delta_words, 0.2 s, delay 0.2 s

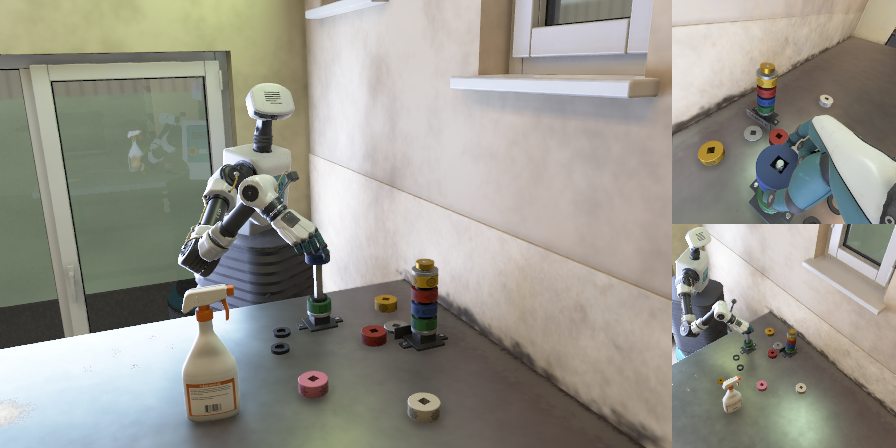R -61 465 1378, 36 88 30, 65 0 -76, 39, tips 15 8 125, 15 80 125, 7 45 63, -10 43 56, -22 42 51. Base. Camera 665, -1 27 96, 100 3 0

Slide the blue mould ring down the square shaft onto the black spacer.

R left 1 down 63 close 15t501522498i502479497m500499501r500500500l500500500 B500500500
